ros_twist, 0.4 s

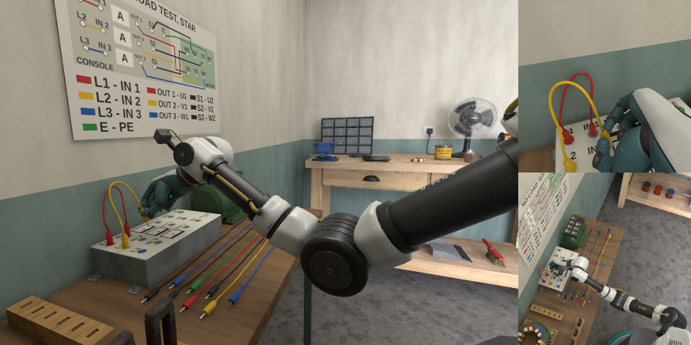R 726 -282 113, 36 51 -78, 84 -54 3, 1, tips 18 35 106, 18 57 108, 7 44 63, -10 42 56, -22 42 51. Base. Camera 258 130 306, 39 -91 -17, -92 -39 -2

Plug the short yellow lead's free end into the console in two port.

twist: {linear: {x: 0.002, y: 0.042, z: -0.020}, angular: {x: 0.37, y: -0.17, z: -0.06}}
gripper: {position: 0.000}
thumb: {thumb_x: 0.000, thumb_y: 0.000, thumb_z: 0.000}
index: {index_x: 0.000, index_y: 0.000, index_z: 0.000}
middle: {middle_x: 0.000, middle_y: 0.000, middle_z: 0.000}
ring: {ring_x: 0.000, ring_y: 0.000, ring_z: 0.000}
little: {little_x: 0.000, little_y: 0.000, little_z: 0.000}
cmd_vel: {linear: {x: 0.000, y: 0.000}, angular: {z: 0.000}}
